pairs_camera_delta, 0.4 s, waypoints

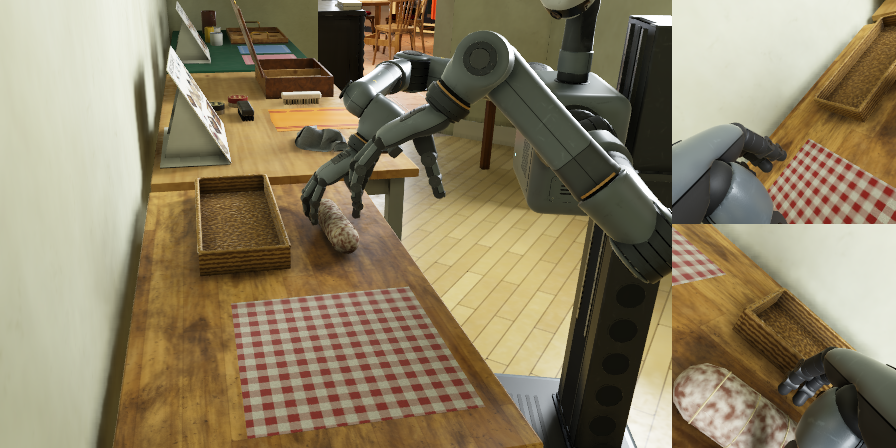R -2 -21 1361, -1 91 40, -96 10 -25, 74, tips 17 1 123, 28 92 125, 6 92 125, -17 93 121. L 93 -53 974, -1 92 40, 99 6 -11, 96, tips 17 13 122, 29 -106 123, 6 -107 125, -18 -107 121. Base. Camera 578, 1 -92 -40

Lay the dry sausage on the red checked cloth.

R: position x=+1 y=+30 z=+11 rotation rx=+0.2 ry=-0.4 rz=+0.0 grip=-27 thumb thumb_x=+0 thumb_y=+16 thumb_z=+0 index index_x=-1 index_y=-11 index_z=+0 middle middle_x=+0 middle_y=-15 middle_z=+0 ring ring_x=+1 ring_y=-15 ring_z=+0 | L: position x=+0 y=+0 z=+0
